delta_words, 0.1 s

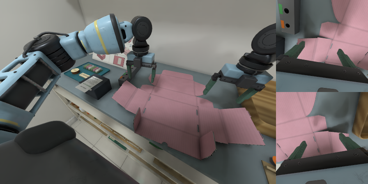R 344 269 264, -4 100 2, 93 4 -37, 110. L 15 268 391, 3 100 -3, 93 -4 -37, 110. Base. Head 27 43. Camera 372, 0 69 73, 100 0 0

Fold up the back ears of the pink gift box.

R left 6 down 21 away 32 tipaway 0 L right 26 down 21 away 19 tipaway 0 B500500500
